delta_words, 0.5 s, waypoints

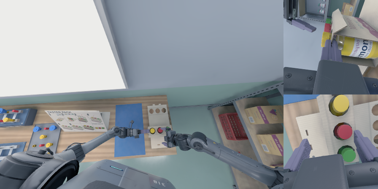R 167 791 -33, -34 93 12, -5 -15 99, 94. L 53 847 -1, 100 0 7, 0 100 2, 1. Base. Head 15 69. Camera 970, 0 93 36, 100 0 0

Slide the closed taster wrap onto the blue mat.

R left 6 down 43 away 33 tipnear 8 ccw 1 L away 1 tipaway 1 close 1 B500500500 E500500
